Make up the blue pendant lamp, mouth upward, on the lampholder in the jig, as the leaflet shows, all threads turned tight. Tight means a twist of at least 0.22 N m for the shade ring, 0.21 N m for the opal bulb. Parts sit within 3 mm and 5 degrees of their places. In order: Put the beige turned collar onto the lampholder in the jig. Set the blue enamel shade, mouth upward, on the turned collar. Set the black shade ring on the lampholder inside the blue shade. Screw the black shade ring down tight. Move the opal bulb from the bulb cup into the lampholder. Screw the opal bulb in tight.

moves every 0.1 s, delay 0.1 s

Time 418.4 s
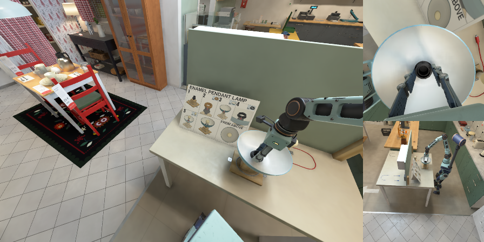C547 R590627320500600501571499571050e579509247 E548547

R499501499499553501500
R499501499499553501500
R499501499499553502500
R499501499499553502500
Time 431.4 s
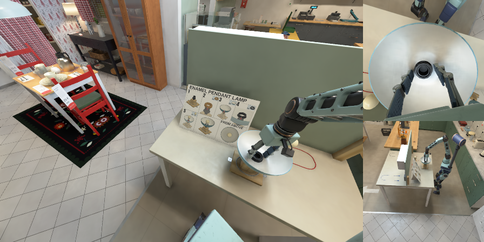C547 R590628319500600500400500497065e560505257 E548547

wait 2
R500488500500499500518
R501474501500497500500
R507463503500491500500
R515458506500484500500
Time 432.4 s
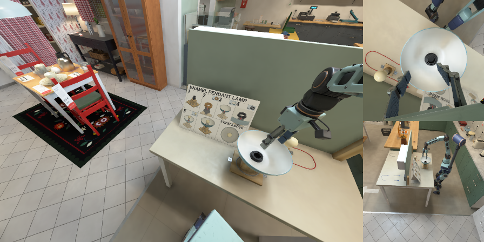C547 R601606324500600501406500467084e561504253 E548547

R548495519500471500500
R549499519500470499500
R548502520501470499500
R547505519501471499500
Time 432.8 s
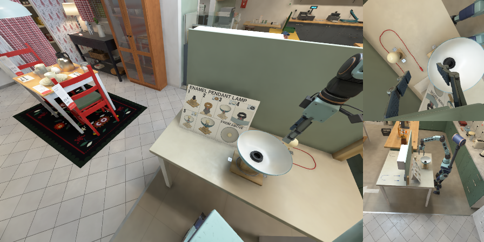C547 R622603332499600500429499430084e574512263 E548547

R547509518501471499500
R546514519501472499500
R543522518501474499500
R538529516500476499500
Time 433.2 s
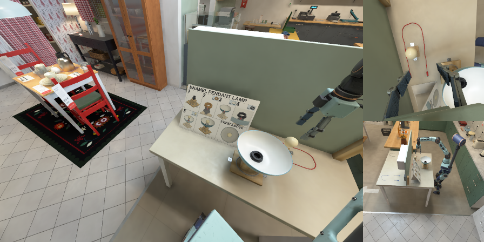C547 R643606340499600500466500406084e589527272 E548547

R528535511500479499500
R518538507501482499500
R508531504501489499500
R502522502501495499500
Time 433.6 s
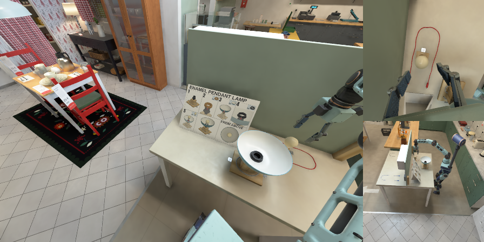C547 R655621345499600499498499400084e600543279 E548547

R500512501
hold
hold
hold
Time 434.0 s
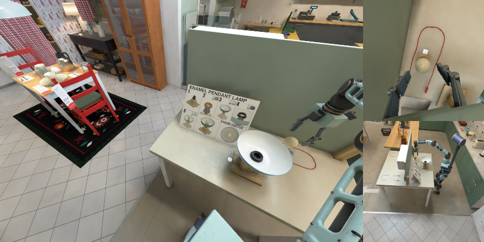C547 R656627346500600500503500400084e601545280 E548547

R500508501
R499516502
R499520502
R500519501
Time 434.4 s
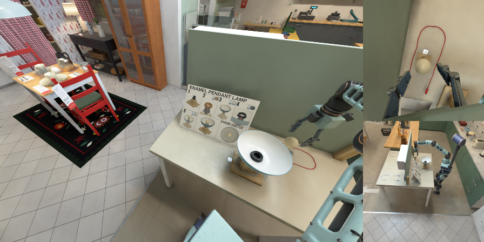C547 R656631346500600500503500400084e601546280 E548547

R500519500
R500518500
R500517500
R500515500e504505499
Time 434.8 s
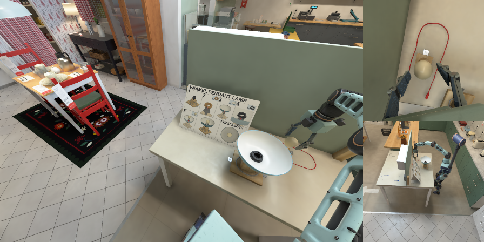C547 R656639346500600500503500400084e602549281 E548547

R500509500e503503498
Re500500499
hold
hold
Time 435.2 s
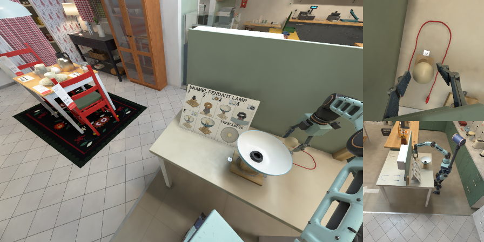C547 R656643346500600500503500400084e603550281 E548547

R500500500500500500469
hold
hold
hold
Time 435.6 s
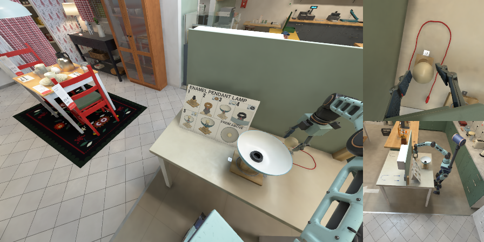C547 R656643346500600500503500400071e603550281 E548547

hold
hold
hold
R500500500500500500494
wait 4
R500488500
R500475500500499500500
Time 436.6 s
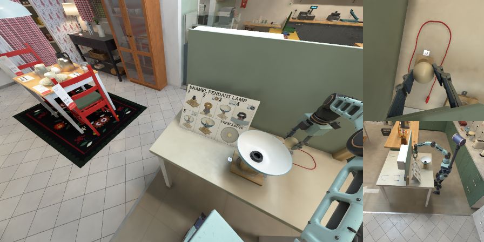C547 R656643347500600500503500400057e603550281 E548547

R498464499500497500500
R494460498500494500500
R487455495500491500500
R480455492499489500500
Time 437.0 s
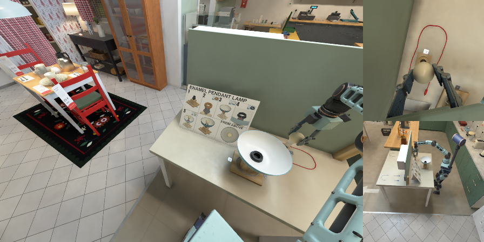C547 R655629346500600500508500400057e600544279 E548547

R475458490499487500500
R470461488500486500500
R467463486500485501500
R465465485499485501500
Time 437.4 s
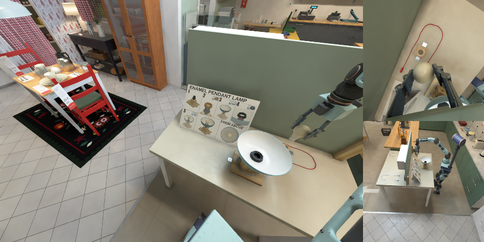C547 R644611342501600501526500404057e592529271 E548547

R463468485499484501500e480472476
R461471485499484500500e479474476
R461472484500484500500e475476477
R459474484500483501500
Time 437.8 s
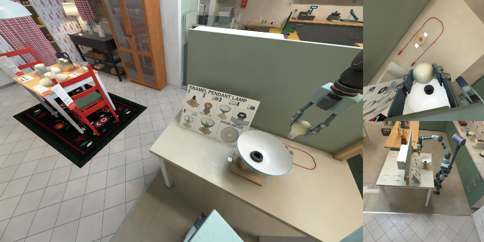C547 R628596335501600500549500413057e582515261 E548547

R458477483499483501500
R457481482499484501500
R455490482499485501500
R455500482499485501500
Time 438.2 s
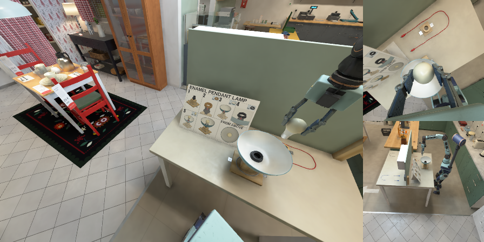C547 R609586327501600500569500428057e569506250 E548547

R461517484500486501500
R471533487500488500500
R482541492500489500500
R491541497500491501500
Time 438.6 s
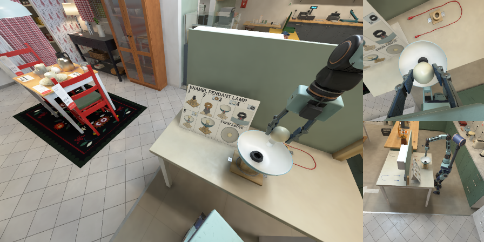C547 R593593320501600500583499444057e559501243 E548547

R496534499500494501500
R499523500
R500511500500499500500
hold
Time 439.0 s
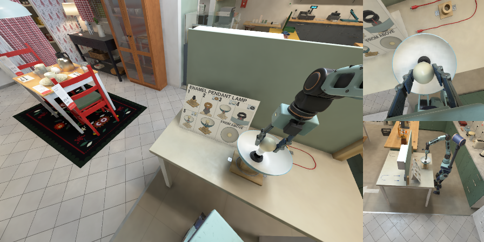C547 R590608320500600500588500452057e561502245 E548547

hold
hold
R500500500
R500502500
R500504499
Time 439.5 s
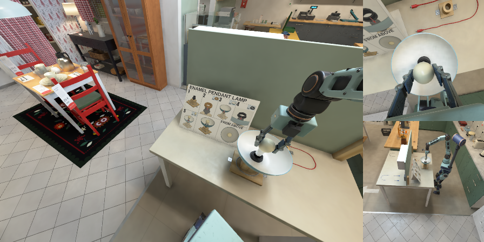C547 R590609320500600500588500453057e562502246 E548547

R501506499
R501506499
R501506500
R500505500
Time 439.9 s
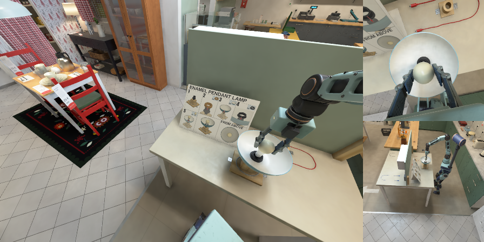C547 R590611319500600500588500453057e562503246 E548547

R500505500
R500505499500501499500
R500506500
R500506500500500500500
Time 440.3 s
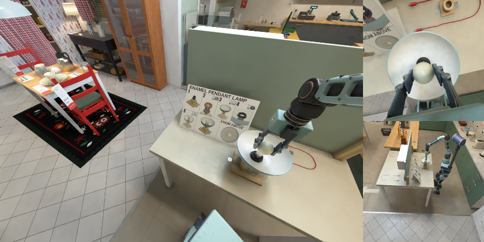C547 R591613319500600500588500452057e563503247 E548547

R500506500
R500500500500500500500
hold
hold
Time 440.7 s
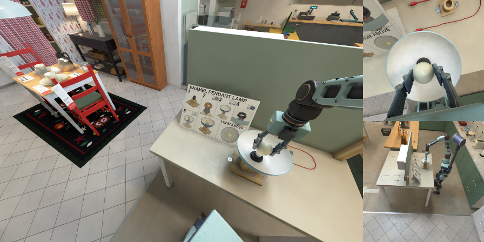C547 R590615320501600500588499452057e564503247 E548547

hold
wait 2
R501500499500520500500
R501500499500540500500
R501500499500546501500
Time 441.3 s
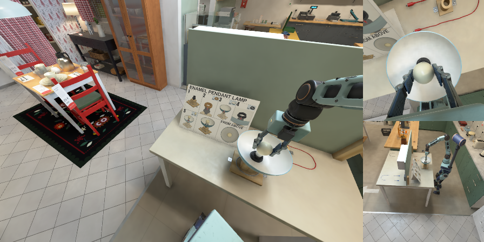C547 R590614319501600500581499442057e563503247 E548547

R501500499500547501500
R501500499500548500500
R501500499500548500500
R501500499500547500500
